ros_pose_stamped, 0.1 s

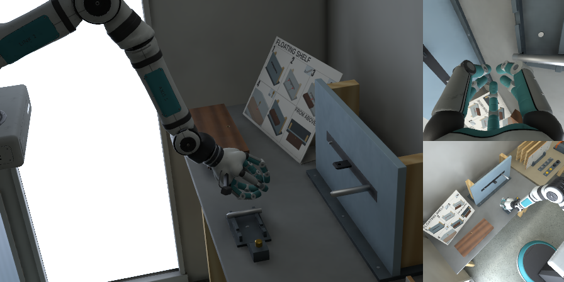R 723 -4 100, 72 0 -70, -22 95 -22, 27, tips 0 -21 146, 20 -6 146, 13 17 146, -12 17 146, -21 -6 146. Base. Camera 401 -1422 1002, 13 88 -46, 98 -19 -9
pose: {position: {x: 0.7229, y: -0.0044, z: 0.1001}, orientation: {x: -0.145, y: 0.910, z: -0.060, w: 0.384}}
gripper: {position: 0.0266}
thumb: {thumb_x: 0.0000, thumb_y: -0.0210, thumb_z: 0.1465}
index: {index_x: 0.0203, index_y: -0.0061, index_z: 0.1462}
middle: {middle_x: 0.0129, middle_y: 0.0173, middle_z: 0.1459}
ring: {ring_x: -0.0125, ring_y: 0.0173, ring_z: 0.1465}
little: {little_x: -0.0206, little_y: -0.0062, little_z: 0.1462}
base: {forward: 0.0000, left: 0.0000, turn_left: 0.000}

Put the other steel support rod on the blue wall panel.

pose: {position: {x: 0.7269, y: -0.0062, z: 0.0898}, orientation: {x: -0.151, y: 0.914, z: -0.059, w: 0.372}}
gripper: {position: 0.0191}
thumb: {thumb_x: 0.0000, thumb_y: -0.0160, thumb_z: 0.1465}
index: {index_x: 0.0163, index_y: -0.0052, index_z: 0.1462}
middle: {middle_x: 0.0109, middle_y: 0.0143, middle_z: 0.1459}
ring: {ring_x: -0.0094, ring_y: 0.0133, ring_z: 0.1465}
little: {little_x: -0.0166, little_y: -0.0052, little_z: 0.1462}
base: {forward: 0.0001, left: -0.0001, turn_left: 0.000}
